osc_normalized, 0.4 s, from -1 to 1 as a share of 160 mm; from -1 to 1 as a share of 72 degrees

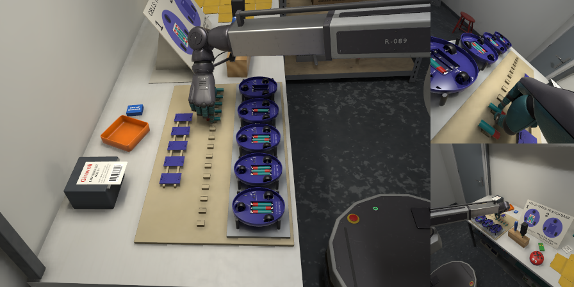R 707 -95 27, 0 0 -100, 0 100 0, 0, tips 15 37 122, 17 58 122, 7 32 77, -8 29 69, -17 31 61. Base. Camera 546 790 778, 13 -71 -69, -99 -8 -10

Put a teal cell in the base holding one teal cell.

[-0.034, 0.001, 0.130, 0.000, 0.000, 0.000, 0.99, 0.000, 0.000, 0.000, 0.000, 0.000, 0.000, -0.001, 0.003, -0.010, 0.001, 0.002, -0.006, 0.000, 0.000, 0.000, 0.000, 0.000, 0.000]
